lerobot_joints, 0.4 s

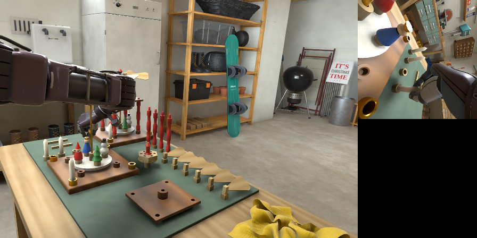R joints 78 14 -95 53 131 -57 -120, 579 52 75, 38 32 -87, -64 77 0, 4, tips 12 26 105, 13 49 107, 5 37 62, -8 34 56, -18 33 50. Torso joints 618. Base. Camera -209 -584 422, 91 32 -26, 34 -94 6
{"j1.pos": 77.7, "j2.pos": 14.3, "j3.pos": -95.3, "j4.pos": 53.1, "j5.pos": 131.3, "j6.pos": -56.5, "j7.pos": -119.9, "grip.pos": 5, "thumb_x.pos": 12.2, "thumb_y.pos": 25.9, "thumb_z.pos": 105.2, "index_x.pos": 13.1, "index_y.pos": 48.9, "index_z.pos": 106.7, "middle_x.pos": 5.1, "middle_y.pos": 36.7, "middle_z.pos": 62.3, "ring_x.pos": -8.1, "ring_y.pos": 33.9, "ring_z.pos": 55.7, "little_x.pos": -17.6, "little_y.pos": 32.6, "little_z.pos": 49.6, "t1.pos": 617.9, "forward.pos": 0.0, "left.pos": 0.0, "turn_left.pos": 0.0}

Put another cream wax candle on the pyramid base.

{"j1.pos": 78.2, "j2.pos": 14.7, "j3.pos": -95.2, "j4.pos": 54.0, "j5.pos": 131.2, "j6.pos": -56.6, "j7.pos": -119.2, "grip.pos": 0, "thumb_x.pos": 13.2, "thumb_y.pos": 34.9, "thumb_z.pos": 102.2, "index_x.pos": 15.2, "index_y.pos": 39.2, "index_z.pos": 103.0, "middle_x.pos": 5.2, "middle_y.pos": 36.8, "middle_z.pos": 58.2, "ring_x.pos": -8.1, "ring_y.pos": 33.9, "ring_z.pos": 52.4, "little_x.pos": -16.8, "little_y.pos": 32.6, "little_z.pos": 46.7, "t1.pos": 617.9, "forward.pos": 0.0, "left.pos": 0.2, "turn_left.pos": 0.0}
